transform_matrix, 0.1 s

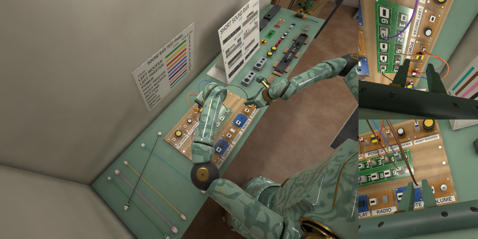R 526 -183 134, 51 8 -86, 17 -99 0, 17. L 637 44 179, 30 -12 -95, 94 21 28, 35. Base. Camera 357 392 869, 40 -28 -87, -66 -75 -6
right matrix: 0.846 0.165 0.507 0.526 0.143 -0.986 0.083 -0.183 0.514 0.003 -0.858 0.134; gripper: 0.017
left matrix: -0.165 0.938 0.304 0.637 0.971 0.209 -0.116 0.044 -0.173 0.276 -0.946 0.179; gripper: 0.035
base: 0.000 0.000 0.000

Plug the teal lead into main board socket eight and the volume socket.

right matrix: 0.848 0.166 0.504 0.502 0.143 -0.986 0.085 -0.141 0.511 0.000 -0.860 0.112; gripper: 0.000
left matrix: 0.221 0.944 0.244 0.661 0.975 -0.208 -0.076 0.090 -0.021 0.255 -0.967 0.186
